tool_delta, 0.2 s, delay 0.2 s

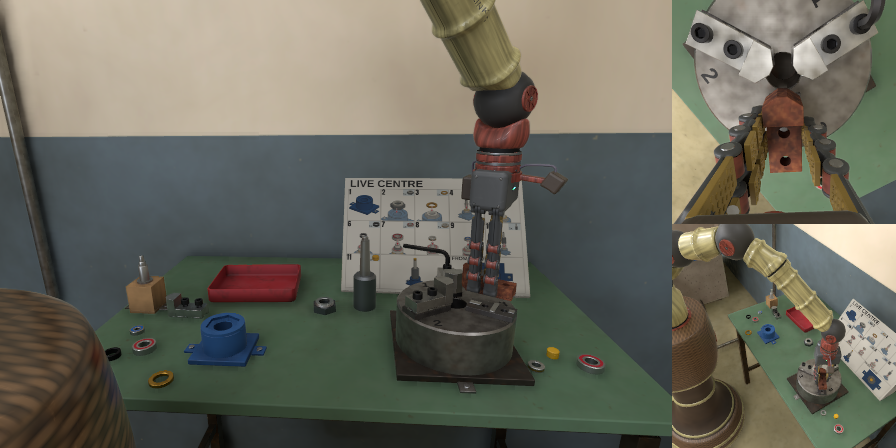R 243 267 605, 0 100 1, 57 -1 82, 31. Base. Camera 1168, 0 28 96, 100 1 0

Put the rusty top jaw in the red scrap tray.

R554499435501500491489 B500500500
